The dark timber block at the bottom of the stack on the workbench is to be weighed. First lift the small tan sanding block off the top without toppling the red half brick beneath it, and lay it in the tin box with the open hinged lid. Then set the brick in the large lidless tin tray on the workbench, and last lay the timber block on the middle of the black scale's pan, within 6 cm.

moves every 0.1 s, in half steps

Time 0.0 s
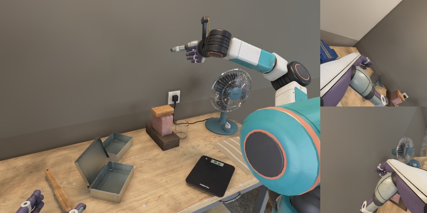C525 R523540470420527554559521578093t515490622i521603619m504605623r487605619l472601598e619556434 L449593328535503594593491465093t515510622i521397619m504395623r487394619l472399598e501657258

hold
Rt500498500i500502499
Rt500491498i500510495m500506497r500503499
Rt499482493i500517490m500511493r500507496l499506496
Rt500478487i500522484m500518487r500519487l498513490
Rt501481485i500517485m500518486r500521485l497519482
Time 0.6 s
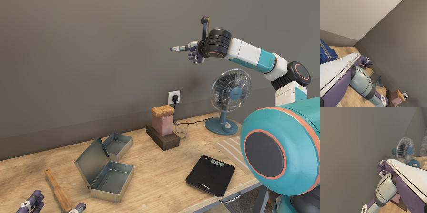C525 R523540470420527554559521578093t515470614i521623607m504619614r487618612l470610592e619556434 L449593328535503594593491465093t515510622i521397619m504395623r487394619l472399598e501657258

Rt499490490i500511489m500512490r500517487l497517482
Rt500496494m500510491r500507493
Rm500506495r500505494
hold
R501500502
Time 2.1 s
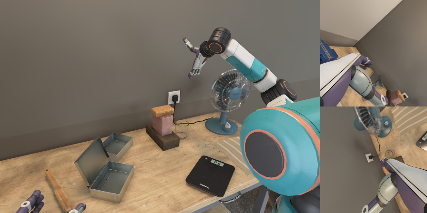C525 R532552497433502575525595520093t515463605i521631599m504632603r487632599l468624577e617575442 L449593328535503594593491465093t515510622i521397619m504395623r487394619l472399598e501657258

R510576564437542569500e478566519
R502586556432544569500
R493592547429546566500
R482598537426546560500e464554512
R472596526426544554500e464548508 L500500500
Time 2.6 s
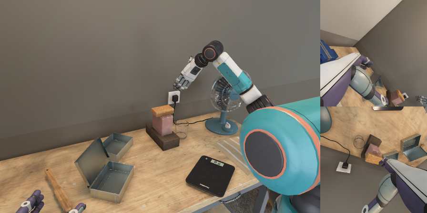C525 R531578511463527589460582458093t515463605i521631599m504632603r487632599l468624577e608593446 L449593328535503594593490465093t515510622i521397619m504395623r487394619l472399598e501657258

R465592514427542547500e457548507
R455588503431540541500
R452582496433538535500
R451572489436534529500
R453560484445530523500
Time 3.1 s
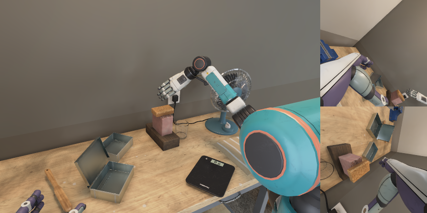C525 R519603510476569568421527444093t515463605i521631599m504632603r487632599l468624577e595605447 L449593328535503594593490465093t515510622i521397619m504395623r487394619l472399598e501657258

R456548481451524518500
R461538483460520514500
R470528487469514510500
R480518489478510506500
R490508493488506503500
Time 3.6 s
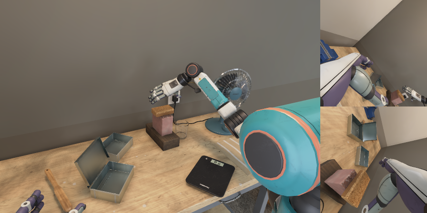C525 R510612505477585547412502453093t515463605i521631599m504632603r487632599l468624577e587611447 L449593328535503594593490465093t515510622i521397619m504395623r487394619l472399598e501657258

R498502496
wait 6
R502498499
hold
hold
R500500500i500499501m500499500r500500501l501500501
R495512504t500503502i500495504m500496504r500496504l502497504
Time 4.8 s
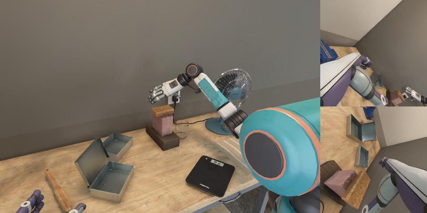C525 R510612505477585547412502453093t515463605i521630599m504632603r487632599l468624577e587611447 L449593328535503594593490465093t515510622i521397619m504395623r487394619l472399598e501657258

R493526508t500507505i500494505m500493507r500493507l502494507
R491540513t500509508i500494505m500490509r500492507l501496505
R491544513t500505503i500495504m500495504
R492544512t500503503i500496504m500496503r500495504l500500501
R494540511t500502503i500496504m500496503r500495504l501498502
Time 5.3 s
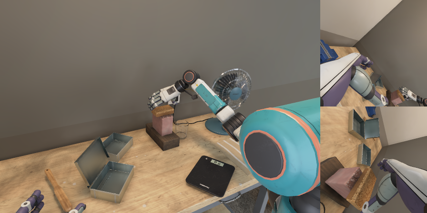C525 R507622508477585547412502453093t515471611i521622606m504623611r487624607l470619583e586614446 L449593328535503594593490465093t515510622i521397619m504395623r487394619l472399598e501657258

R495534509t500503504i500496504m500495504r500495504l502495505
R496528506t500505503i500494504m500495504r500495504l502493507
R499514503t500505502i500495504m500496503
Rt501504502i500498501m500500499r500495503l500499502
Rt502505502i500498500m500500499r500496503l500498502
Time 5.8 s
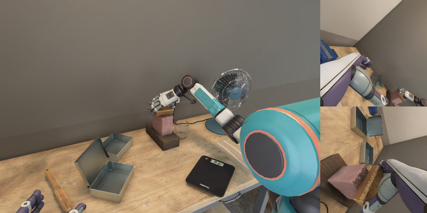C525 R507628510477585547412502453093t514475614i521616612m504617616r487617613l472612590e585616445 L449593328535503594593491465093t515510622i521397619m504395623r487394619l472399598e501657258

Ri500498500r500497502l500496503
Rt501504502i500497501m500498501r500497502l500495504
Rt500504503i500497502l500496503
Rt500506503i500496502m500497502r500497501l500497502
Rt500501499i500501500m500500501r500497502l500497502
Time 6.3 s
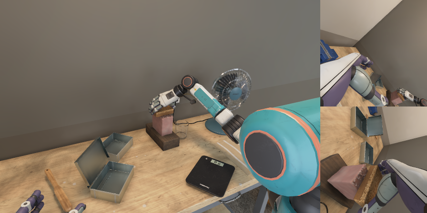C525 R507628510477585547412502453093t515481618i521612613m504615616r488612616l471607594e585616445 L449593328535503594593490465093t515510622i521397619m504395623r487394619l472399598e501657258

Rt500498497i500504498m500497503r500495503l500495504
Rt500497498m500494505
Ri500502499m500490506r500495502l500496503
Rt500506502i500498501m500500499r500502499l500503498
Rt500516505i500492504m500499499r500502499l500503498
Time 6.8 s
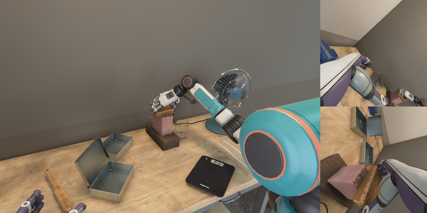C525 R507628510477585547412502453093t515480617i521615612m504608621r488607619l471602598e585616445 L449593328535503594593490465093t515510622i521397619m504395623r487394619l472399598e501657258

Rt501525506i500488505m500498499l500502498
Rt501522504i500489504
R500500500t501521504i500489504m500495501r500497501l500499501
Rr500496502l500499501
Rr500493502
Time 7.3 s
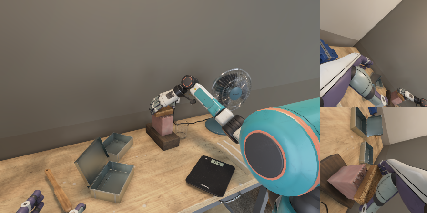C525 R507628510477585547412502453093t515487620i521611614m504608620r488609618l471604597e585616445 L449593328535503594593490465093t515510622i521397619m504395623r487394619l472399598e501657258

Ri499490504r500494502
Rr500495502
R500498500
R500488500
R497474495
R491462480500494500500r500497501
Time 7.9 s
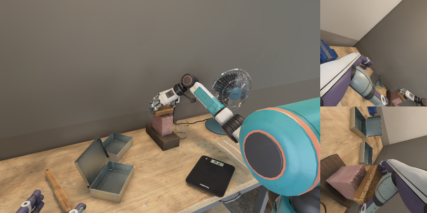C525 R506626509477585547412502453093t516487620i521612614m504608620r487608619l471604597e585615446 L449593328535503594593490465093t515510622i521397619m504395623r487394619l472399598e501657258

R480462461500486500500
R465476439501482502500
R455492422500480500500
R456502414500478500500 L504498498
R454510415498478501500t499520503i500489504r501496501e484526490
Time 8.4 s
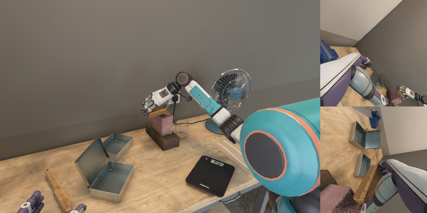C525 R496621491469585543421502439093t516487620i521612614m504608620r487608618l471604597e582617445 L449593327535503594593491465093t515510622i521397619m504395623r487394619l472399598e501657258

R453518418498480501500e479530488
R453520418500480500500
R455522417500478500500t498520503r501495502
R455522417498478501500
R451526417498478501500
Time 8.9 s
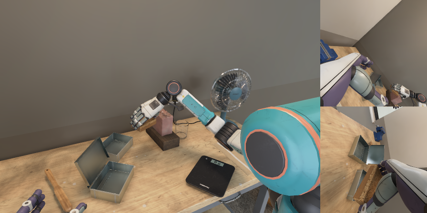C525 R483627469461585535435502424093t515487620i521612614m504608620r488608618l471604597e577624441 L449593328536503593593491465093t515510622i521397619m504395623r487394619l472399598e501657258

R446528417500478500500
R450530420500478500500e462528480 L500500500
R452532419500478500500e460530476 L502498499
R454534420500480500500e465528476 L503498501
R455534422498480501500e467524476
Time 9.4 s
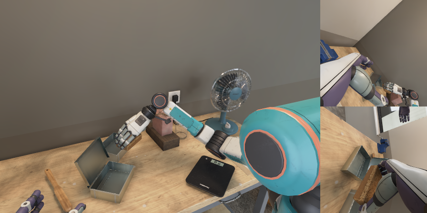C525 R469636446455585527451502413093t515487620i521612614m504608620r488608618l471604597e566632436 L449593328535503594593490465093t515510622i521397619m504395623r487394619l472399598e501657258

R456538423498478501500e463524473
R457542425500478500500
R458544429500480500500 L499500498
R464544435501482502500
R474540453501484502500
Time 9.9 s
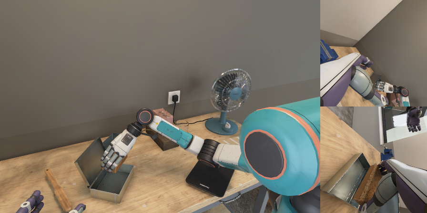C525 R457648425451585517469502405093t515487620i521612614m504608620r488608618l471604597e557637428 L449593328535503594593490465093t515510622i521397619m504395623r487394619l472399598e501657258

R484534470498488501500t500519503i500490504m500495502r500495502
R491520484498494501500
R496512491500498500500
hold
R502500499t499519503r500497501
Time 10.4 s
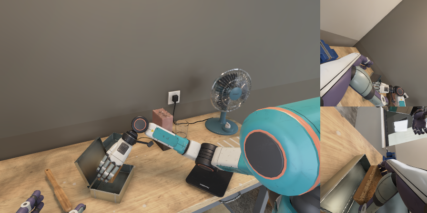C525 R454653420450585514475501403093t515487620i521612614m504608621r487608619l471604597e555640426 L449593328535503594593490465093t515510622i521397619m504395623r487394619l472399598e501657258

hold
hold
R501516502500498500500r500495501
R502534504500496500500
R503548501r501494502
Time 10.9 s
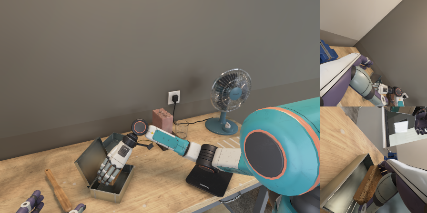C525 R454658421449585513477501403093t515487620i521612614m504608621r487607618l471604597e555641426 L449593328535503594593490465093t515510622i521397619m504395623r487394619l472399598e501657258

R503554501
R502548499
R502538499
R500526500
R500518500
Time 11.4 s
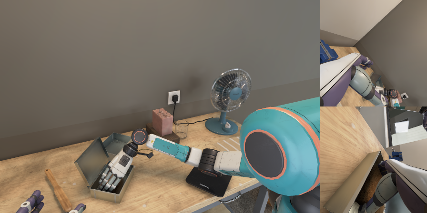C525 R454670421449585513477501403093t515487620i521612614m504608621r488607618l471604597e557644424 L449593328535503594593490465093t515510622i521397619m504395623r487394619l472399598e501657258

hold
R502502499
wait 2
R500500500t499514502i499493502m500496500r500495502
R500498500t500505501i500498501m500499500r500498501
Rt500499500i500501500m500501500r500501500
Ri500501500l500501499
Rt500499499m500501500r500503498l500502499
Rt500499499i500500499m500501499r500502499
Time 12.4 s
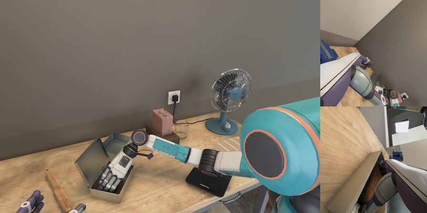C525 R454670421449585513477501403093t515485619i521614613m504610620r487610618l471605596e557645423 L449593328535503594593490465093t515510622i521397619m504395623r487394619l472399598e501657258

Rt497498498i500501498m500502498r500501499l500502498
Rr500500499
R500486500t500499499i500501499
R500468500t501498499i500502499m500502500r500502498l500501499
R503450501t502504503i500498502m500498502r500494503l500493504e492488506
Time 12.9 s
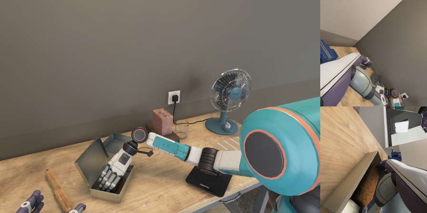C525 R454666421449585513477501403093t514483618i521616611m504612619r487611616l471607595e557644424 L449593328535503594593490465093t515510622i521397619m504395623r487394619l472399598e501657258

R503436503500504500500t501507504i500494504m500494504r500495503e493484508
R511424515501512497500t501511504i500490506m500490504e499476518
R521416532501520497500t501508502i500489506m500495502r500496501l500499501e510470526
R532416549501522497500i500490505m500496501r500496500e518468529
R541424560501524497500t500497499i500501500m500500501r500497500l500500501
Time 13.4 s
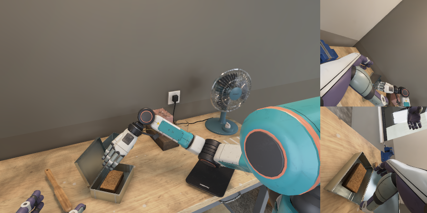C525 R460644430454586522462503407093t515494622i521603619m504604623r487603619l471601599e558637429 L449593328535503593593491465093t515510622i521397619m504395623r487394619l472399598e502657258

R546434567501524497500t500506501i500498500m500495501
R547440573499524498500t500497500i500500501m500498500
R549446577499524498500t500500501
R552452580501524497500t500498499i500499501
R553458581502524495500t500502501i500501500
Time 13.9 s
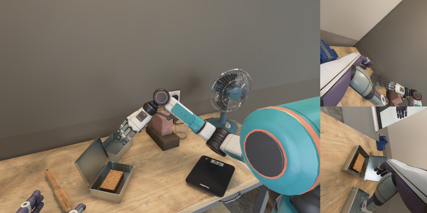C525 R474629451462587532442504419093t515493622i521603619m504601623r487603619l471600599e568628438 L449593328535503594593490465093t515510622i521397619m504395623r487394619l472399598e502657258

R554462583500524496500t500512501i500497501m500497500e529472520
R552464584501524497500t500501500i500498501m500501500
R553466586501524497500t500498499m500501500
R555468585501524497500
R555472585503524497500
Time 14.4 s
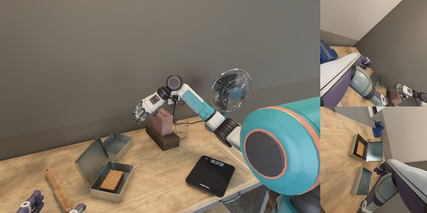C525 R489620475473588540425506434092t515494622i521601620m504602623r487603619l471600599e577620443 L449593328535503594593490465093t515510622i521397619m504395623r487394619l472399598e502657258

R554476588503524497500
R554480588501524497500
R554486588501524497500e512478508
R551492587501524497500
R541502574501520497500
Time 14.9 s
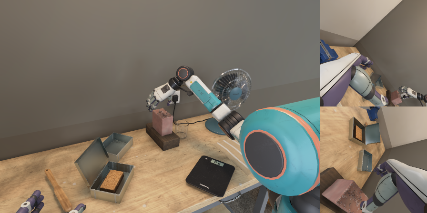C525 R503617500485588545412509453092t515494622i521601620m504602623r487603619l471600599e581612446 L449593328535503594593490465093t515510622i521397619m504395623r487394619l472399598e501657258

R530510556503516497500 L500498500
R519512536504512498500
R508510518
R503506507500502500500
R501502502
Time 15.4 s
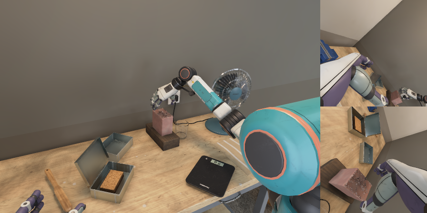C525 R507619507489588546409510459092t515494622i521601620m504602623r487603619l471600599e582611446 L449593328535503594593490465093t515510622i521397619m504395623r487394619l472399598e501657258

hold
hold
R499516503
R499532507
R499542512
R499546512
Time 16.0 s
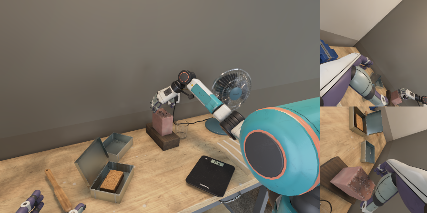C525 R507625509489588547409510459092t515494622i521601620m504602623r487603619l471600599e583613446 L449593328535503594593490465093t515510622i521397619m504395623r487394619l472399598e501657258

R498546510
R498544510t500502500i500499501m500499500r500498500l500499501
R498538510t500505500i500496501m500496500r500495500l501497502
R499530507t500505500i500496501r500495500
R500516504t500505500i500496501m500496500r500495500l500496502
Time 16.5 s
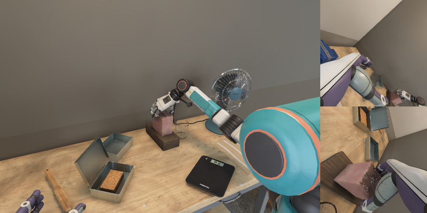C525 R506637511489588546409510459085t515498622i521597621m504599623r488598619l472597601e583616445 L449593328535503594593490465093t515510622i521397619m504395623r487394619l472399598e501657258

Rm500496500
Rt500505501i500504499m500499500r500499500l500499501
Rt501517500i500499500m500496500
Rt500502500i500505499m500498500r500497500l500498501
Rt500502499i500501500m500495500r500493500l500495502
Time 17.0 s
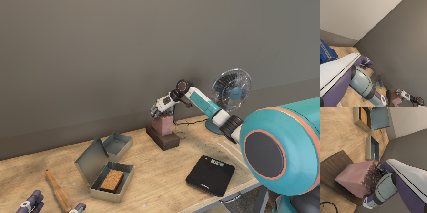C525 R506637512489588547409510459074t515507623i521597621m504594623r488595619l472595602e582616445 L449593328535503594593490465093t515510622i521397619m504395623r487394619l472399598e501657258

Rt500494500i500498501m500493500r500490500l500492503
Rt500496500i500492502m500490500r500489500l501491503
Ri500490502m500489500r500490500l501492503
Ri500489502m500500499r500501500l500494502
Ri500490501m500502500l500498501
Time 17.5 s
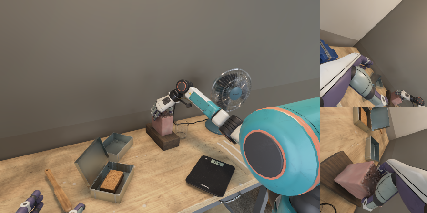C525 R506637511489588546409510459071t515502622i521589623m504586623r487585620l472583606e582617445 L448593328535503594593490465093t515510622i521397619m504395623r487394619l472399598e501657258

Rl500498500
Rt500510500i500496500m500496500r500499500l500501500
Rt501527498i500487501m500491499r500497500
Rt502541492i499479500m500487498r500495500
Rt503541491i499475499m500486498r500494500
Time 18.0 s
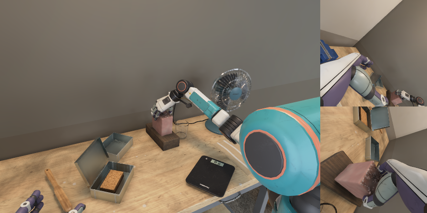C525 R506637511489588546409510459065t515507623i521587623m504587623r487587619l472583606e582617445 L449593328535503594593490465093t515510622i521397619m504395623r487394619l472399598e501657258

Rt503542489i499472498m500484498r500493500l500499500
Rl500497501
Ri500474498
hold
hold
R505490502
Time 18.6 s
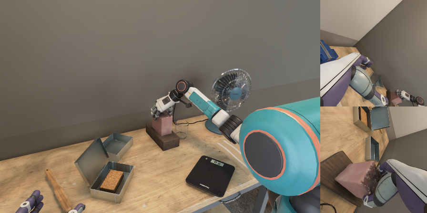C525 R506637511489588546409510459064t515508623i521586623m504587623r487587619l472580607e582617445 L449593328535503594593490465093t515510622i521397619m504395623r487394619l472399598e501657258

R504482500
R496468495501504502500
R482454489501510502500
R458446475501516502500t498542488
R439446462501520502500
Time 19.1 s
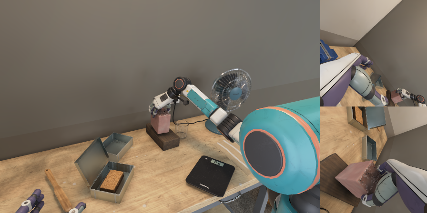C525 R501632510493588547407510466064t519507623i522586623m504585623r487585620l472580607e579615445 L449593328535503594593490465093t515510622i521397619m504395623r487394619l472399598e501657258

R422454455501524502500e444502488
R412464452501526502500t496542488r501495500
R406472449501528502500
R404476449501528502500
R404480449500528500500t495542488
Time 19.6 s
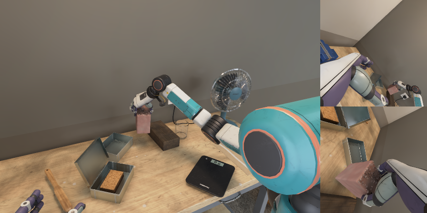C525 R477626498504588547401510490064t519507623i522586623m504586623r488585620l472580607e560615440 L448593328535503594593490465093t515510622i521397619m504395623r487394619l472399598e501657258

R406486449500528500500
R406490449503528501500
R409494451503526501500
R421498457501522502500
R434504462501520502500
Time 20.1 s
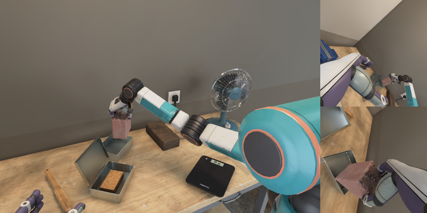C525 R452628486516588545402510516064t517507623i522586623m504586623r488586620l472580607e537609429 L448593328535503594593490465093t515510622i521397619m504395623r487394619l472399598e501657258

R454510473500516500500e457476469
R469512481500512500500t495542488m501484497e472482478
R484508490501508502500e485490487
R492500493501504502500e495492494
Re499494498
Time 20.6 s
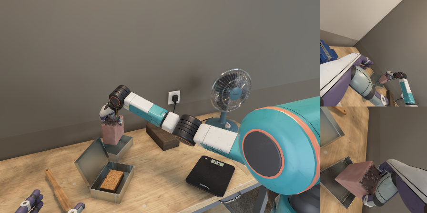C525 R444633482521588543404510527064t516507623i522586623m505586623r488586620l472580607e530606423 L448593328535503594593490465093t515510622i521397619m504395623r487394619l472399598e501657258

R502490495
hold
hold
hold
hold
R502486495
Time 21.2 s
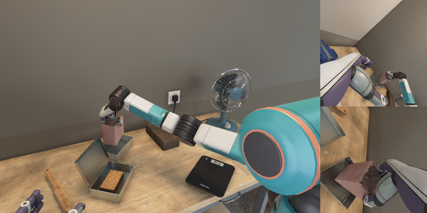C525 R444633481521588543404510526064t516507623i522586623m505586623r488586620l472580607e530606424 L448593328535503594593490465093t515510622i521397619m504395623r487394619l472399598e501657258

R504484494
R504484494
hold
hold
R503500497
R505514497
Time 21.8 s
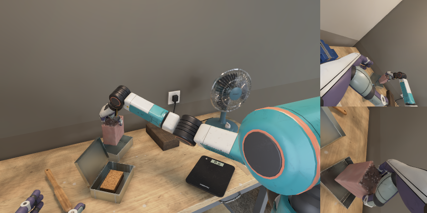C525 R444634481521588543404510526064t516507623i522586623m505586623r488586620l472580607e531607424 L448593328535503594593490465093t515510622i521397619m504395623r487394619l472399598e501657258

R505530497
R503536497 L504498498
R502538495
R502536495
R503528497
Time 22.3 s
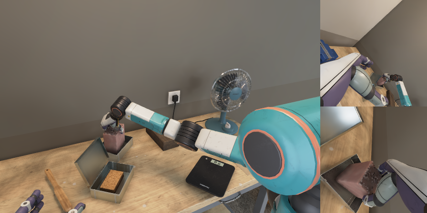C525 R445646481521588543404510526064t515507623i522586623m505586623r488586620l472580607e532613424 L448593328535503594593490465093t515510622i521397619m504395623r487394619l472399598e501657258

R503518497
R502506495
R502502495t498542488r500494500
R500494496
hold
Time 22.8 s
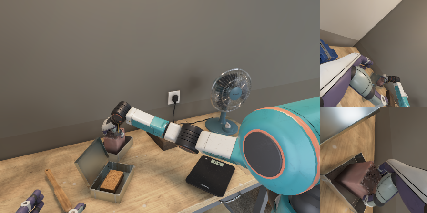C525 R445652481521588543404510526064t515508623i522586623m505586623r488587620l472580607e533615423 L449593328535503594593490465093t515510622i521397619m504395623r487394619l472399598e501657258

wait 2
R503496497t499522497i499487500m500492499r500497500
Rt499500500i501500500m501500500r500501500
Rt500499500i500501500m500501500l500501500
hold
Rt500501500i499500500m500501500r500501500l500502500
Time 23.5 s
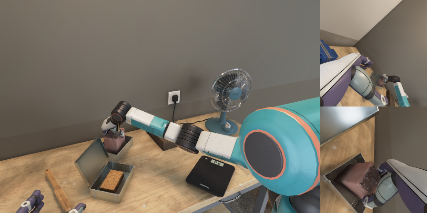C525 R445651481521588543404510526068t514505623i522588623m505588623r488588620l472581607e533615423 L449593328535503594593490465093t515510622i521397619m504395623r487394619l472399598e501657258

Rt501500500i500501500m500501500
Rt500496499i500504499m500505500r500505500l500505499
R503500501t501492499i500508499m499508500r500508500l500510497
Rt500491499i499511497m499510500r500510500l501510497
Rt500493500m499509500l500511495
Ri499504499m500505500r499506500l500508497
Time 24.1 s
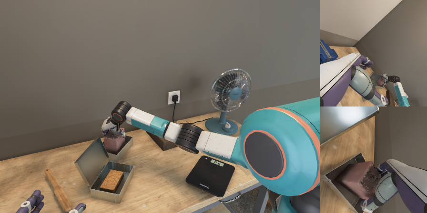C525 R445651481521588543404510526088t515496622i521599620m504599623r488599620l472593603e533615423 L449593328535503594593490465093t515510622i521397619m504395623r487394619l472399598e501657258

R500484500t500499500i500499500m500501500r499502500
R502466499t500497500i500501500m500502500r499504500l500505498
R506446499497496499500t500494499i500505498m500506499r500505499l500506497
R513432505495490498500t500491497i500509496m500509497r500509497l500508495
R535426515495482498500t500490495i500512494m500511495r500509496
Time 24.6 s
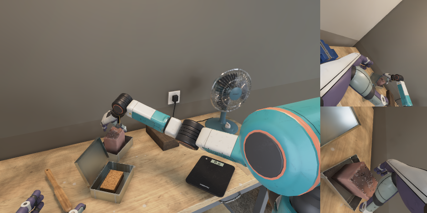C525 R446641482520588542403511523093t515490621i521604619m504606622r487606619l472602598e533611425 L449593328535503594593490465093t515510622i521397619m504395623r487394619l472399598e501657258

R559430523492476497500t500489495i500511493m500511493r500508495l500509494
R579448532489474496500t499492496r500506496l500507494
R591468535489474496500r500505496l500505496
R596490537491476495500t501498499l500503498
R597502539491476495500r500502499
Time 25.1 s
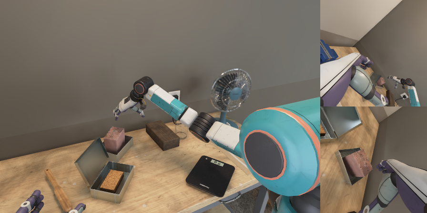C525 R467629490513591539401515498093t514479616i521615612m504617616r487616612l472611591e550610437 L449593328535503593593490465093t515510622i521397619m504395623r487394619l472399598e501657258

R597510539489476494500
R595518540489476494500
R593526539491476495500
R590530538491476495500
R585536536489476496500
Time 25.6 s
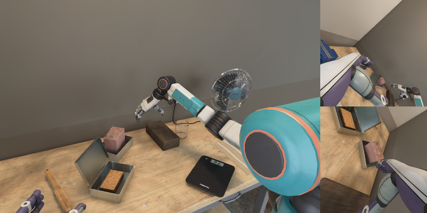C525 R493635501509594534405518474093t515478616i521615612m504617615r487617612l472612590e567611444 L449593328535503593593490465093t515510622i521397619m504395623r487394619l472399598e501657258

R577542533489476496500
R558544526494482496500
R537536518497486497500
R519526509497490497500
R509516505
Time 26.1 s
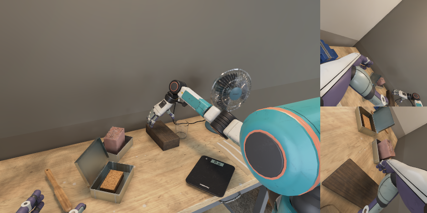C525 R507645507506596529412518457093t515478616i521615612m504617615r487617612l472612590e572611445 L449593328535503594593490465093t515510622i521397619m504395623r487394619l472399598e501657258

hold
hold
hold
hold
R500500500
R501506502
